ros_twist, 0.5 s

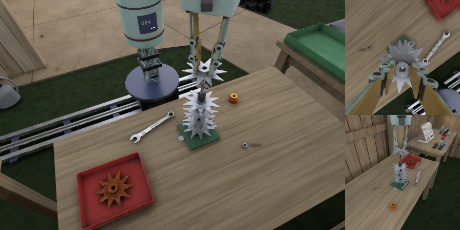R 950 -63 367, 0 0 -100, -73 -68 0, 35. Camera 1362 -327 741, -58 21 -79, 39 92 -4

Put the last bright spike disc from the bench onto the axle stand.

twist: {linear: {x: 0.001, y: 0.000, z: -0.067}, angular: {x: 0.00, y: 0.00, z: 0.02}}
gripper: {position: 0.024}
